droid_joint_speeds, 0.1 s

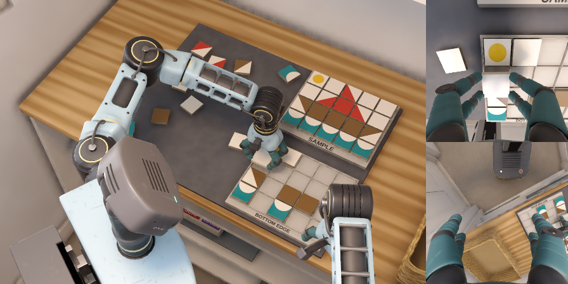R joints -28 134 56 115 -48 88 146, 372 -175 335, 0 0 -100, 0 100 0, 112, tips 19 -66 131, 19 66 131, -19 66 131, -19 -66 131. L joints 94 50 -109 99 -90 74 -14, 481 232 63, -1 0 -100, 48 -88 -1, 41, tips 18 27 130, 19 -31 131, -19 -30 131, -19 28 131. Torso joints 698. Base. Camera -41 -523 1509, 25 50 -83, 87 -50 -4

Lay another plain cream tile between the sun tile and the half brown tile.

[0.00, 0.00, 0.00, 0.00, 0.00, 0.00, 0.00, 0.00, 0.000, 0.000, 0.000, 0.000, 0.000, 0.000, 0.000, 0.000, 0.000, 0.000, 0.000, 0.000, -0.04, 0.02, -0.01, 0.01, -0.03, -0.07, 0.04, 0.76, 0.000, 0.000, 0.000, 0.000, 0.000, 0.000, 0.000, 0.000, 0.000, 0.000, 0.000, 0.000, 0.000, 0.000, 0.000, 0.00]
